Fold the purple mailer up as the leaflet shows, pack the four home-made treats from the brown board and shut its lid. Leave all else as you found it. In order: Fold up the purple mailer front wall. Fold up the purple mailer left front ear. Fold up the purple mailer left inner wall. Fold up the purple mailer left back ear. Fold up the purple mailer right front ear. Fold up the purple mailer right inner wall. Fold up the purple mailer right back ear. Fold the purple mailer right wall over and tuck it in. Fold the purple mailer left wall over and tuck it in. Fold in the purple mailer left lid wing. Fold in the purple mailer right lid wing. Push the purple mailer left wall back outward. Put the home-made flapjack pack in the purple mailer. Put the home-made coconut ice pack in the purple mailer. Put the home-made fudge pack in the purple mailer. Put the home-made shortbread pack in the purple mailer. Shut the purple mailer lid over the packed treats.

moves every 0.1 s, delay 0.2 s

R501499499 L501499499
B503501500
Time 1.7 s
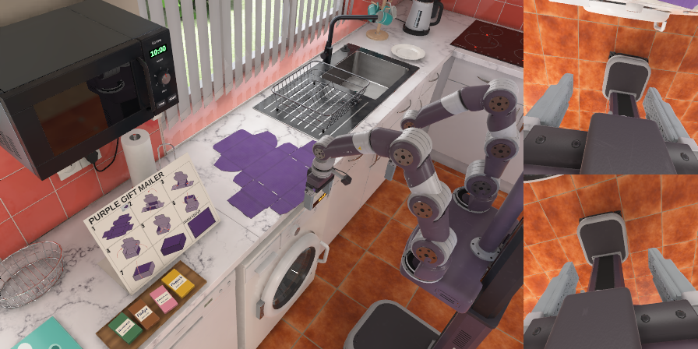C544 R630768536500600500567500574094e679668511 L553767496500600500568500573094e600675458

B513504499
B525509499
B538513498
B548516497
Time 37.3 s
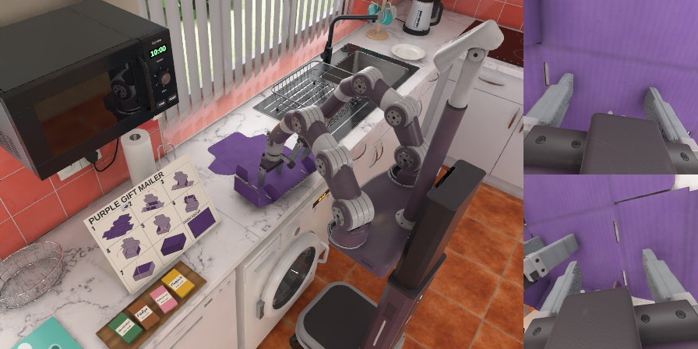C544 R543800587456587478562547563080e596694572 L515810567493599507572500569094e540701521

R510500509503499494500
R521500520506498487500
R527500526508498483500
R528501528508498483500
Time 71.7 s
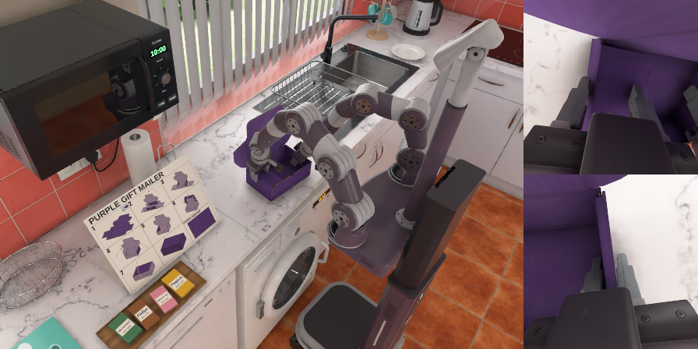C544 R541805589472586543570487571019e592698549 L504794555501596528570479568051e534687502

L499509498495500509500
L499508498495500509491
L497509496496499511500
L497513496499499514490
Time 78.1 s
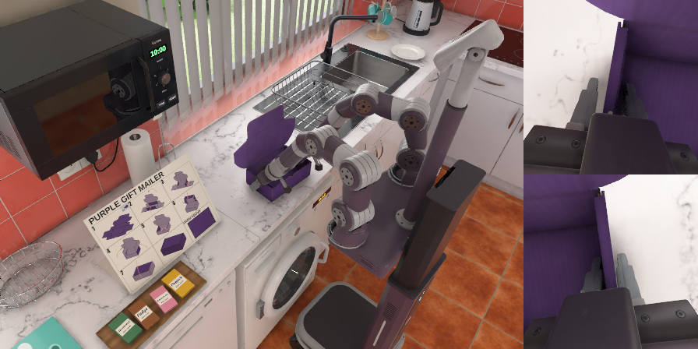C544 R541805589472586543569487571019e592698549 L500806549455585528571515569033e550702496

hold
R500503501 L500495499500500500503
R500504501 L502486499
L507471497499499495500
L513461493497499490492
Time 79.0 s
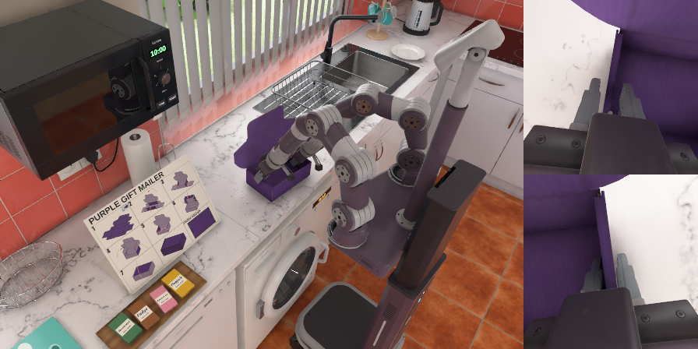C544 R541805589472586543569488571019e592698549 L504790547466590526572508569028e548684497

L486490491501502490500
L479492490503502490500
L475493490504503490489
L468492492505504489500
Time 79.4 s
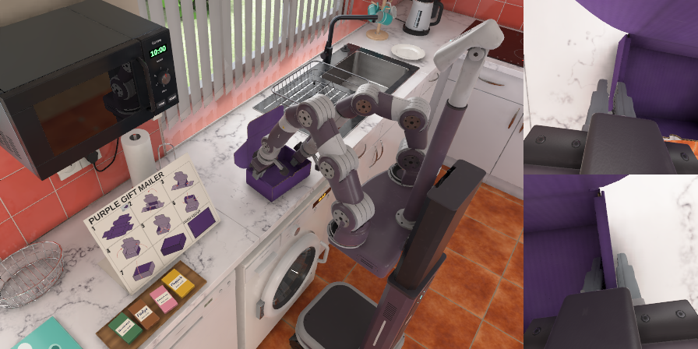C544 R541805589472586543569488571019e592698549 L500785544480594527573496568011e541676497

L460492495506504486500
L455493504507504485500
L454494516508504486500
L470496530506503490500
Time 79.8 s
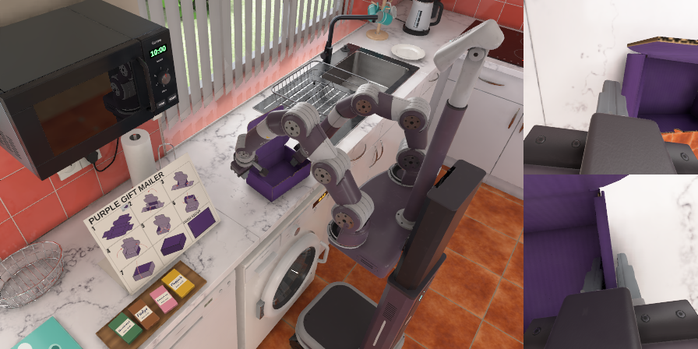C544 R541805589472586543569488571019e592698549 L486781541499594535574477563000e530679491

L493496542504502495500
L514496528
L524495498
L531493481499499501500
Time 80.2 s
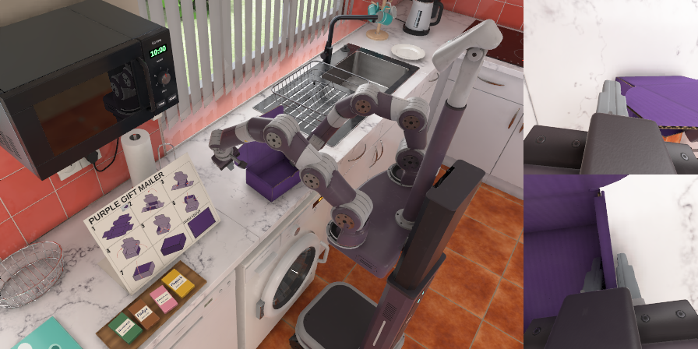C544 R541805589472586543569488571019e593698549 L475780553512590542573463558000e518692495

R501504499 L536491482498499502500
L539492492498499504500
L541494500498499505500
L540496510500499507500
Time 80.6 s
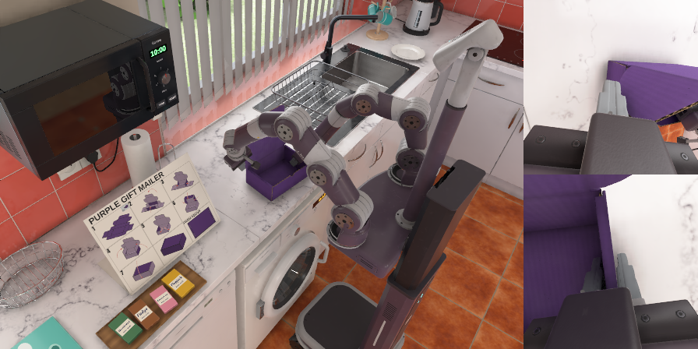C544 R541805589471586542569488572019e593698549 L488777548509591541573466559000e525683492

L537498519504499509500
L529501526508500508500
L520503532510501507500
L507504534509501505500
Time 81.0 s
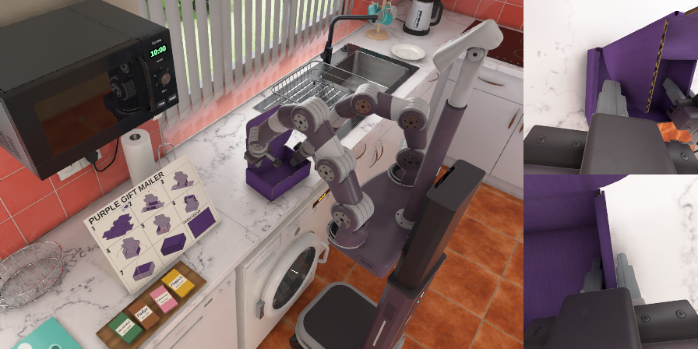C544 R541805589472586543569487571019e592698549 L503776554498590544576473560000e538676493

L496504535506501504500
L493503526504501503500
L496501513
hold
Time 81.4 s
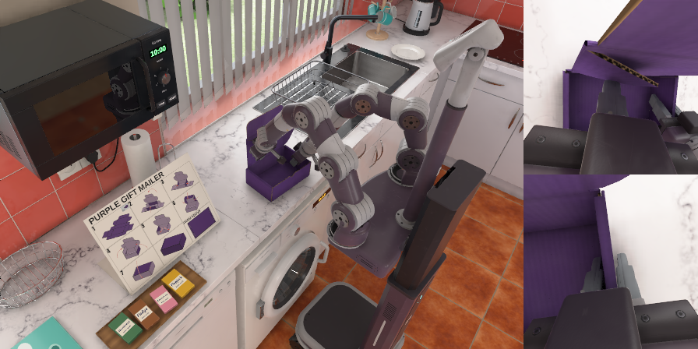C544 R541805589472586543569487571019e592698549 L504778568492585553578473556000e539678499

hold
R502504500502500499511
hold
R501504500502500500506 L501500499500500500519
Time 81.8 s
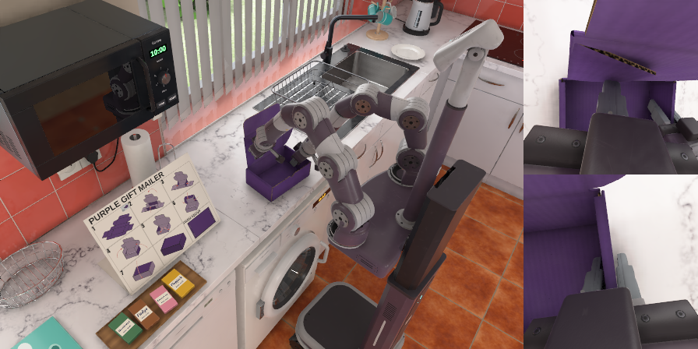C544 R541805589472586543569487571021e592698549 L503778569491584554579473555000e539680501

R501498500503501500500 L509501489497499500500
R501489499505503499500 L521503475492498499540
R502473493501503499500 L528504465488497499525
R504457485493502499492 L528506461485497499514
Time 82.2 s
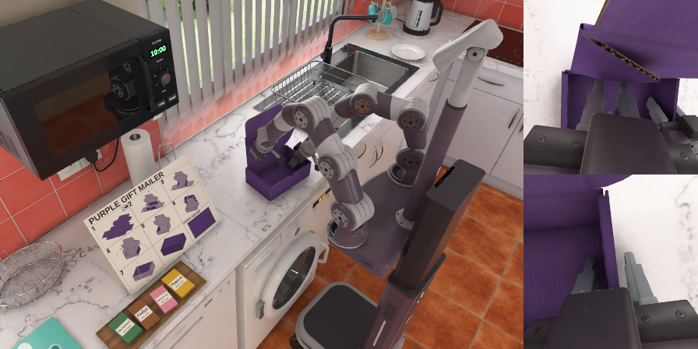C544 R541805589474586544570485570036e592698549 L505779566491586551578474557033e540679500

R507456486487501499500 L520507462485497500500
R506466495485500500500 L508507467485497502500
R506475504485500501483 L498507472486496503500
R510484515487499503500 L492507476487497504500
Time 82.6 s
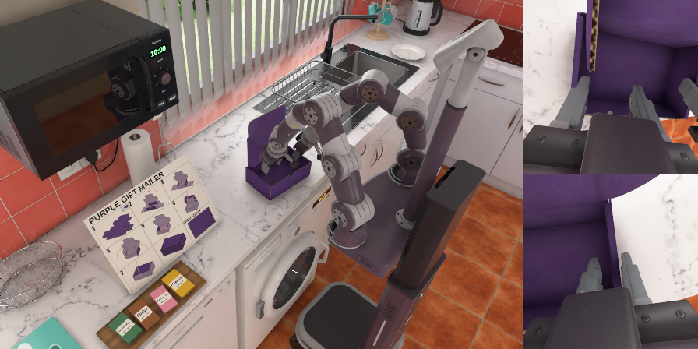C544 R543789584476590536572491569028e595684547 L515781552490594534575485564054e546673497

R515489523489498505500 L489506478488497504500
R517491528490497505489 L488506480490497506496
R513492528490497505500 L490513488495498509500
R508493528490497506500 L492520497499500511500
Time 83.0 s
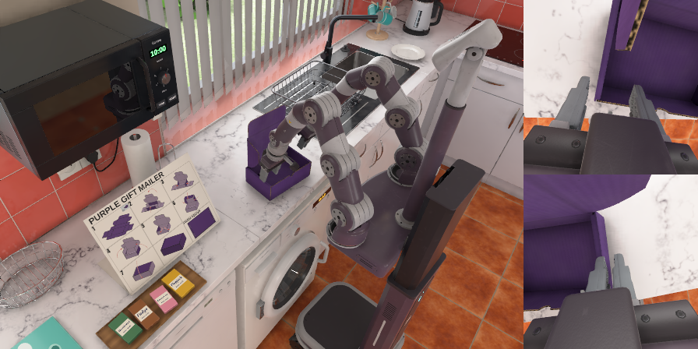C544 R547783592473594518570507571000e599675554 L512784542485597517573500569053e546673497

R504494529491497506500 L494524503502501511494
R498494532491497507500 L492523507505501511500
R491495534491497507500 L490523510507501510500
R483495530492497507500 L489522512508502510496
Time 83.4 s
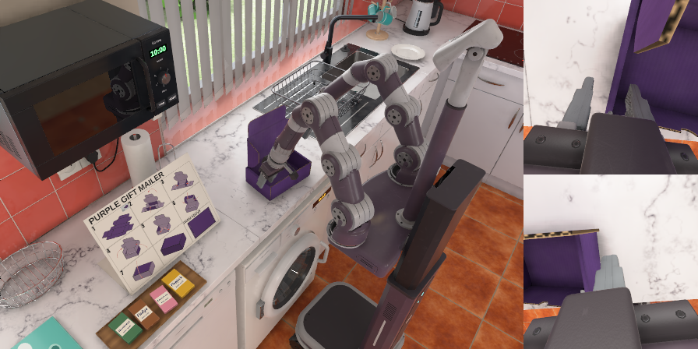C544 R550780604465594503566522572000e604677564 L508793541471595515572511569044e545677502

R467496516495498505500 L487519514509502510500
R460497502 L487516513508502509493
R472498495 L491513507505501506500
L496510501502500504500
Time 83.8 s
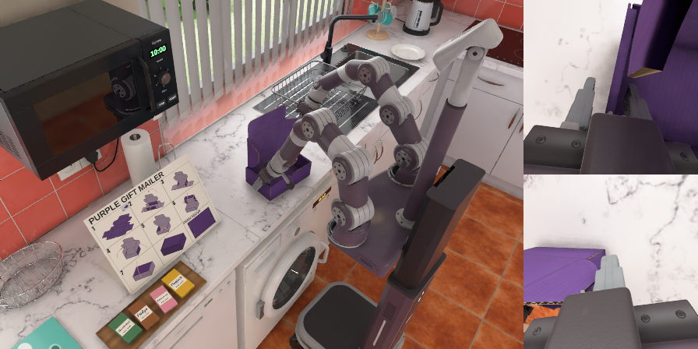C544 R539779614458591492561535571000e601686575 L503802547459587525572514568033e546690501

L500508500
R501499499 L502507500
L501505500
hold
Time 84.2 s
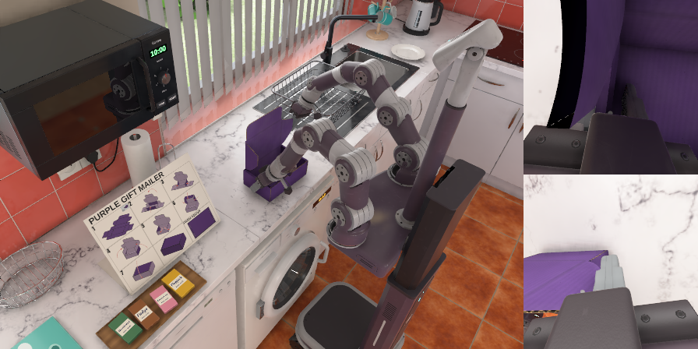C544 R535778613458590492561534571000e598688574 L501806548455585528571516569034e547698500

L501503499500500500481
hold
hold
L502504501
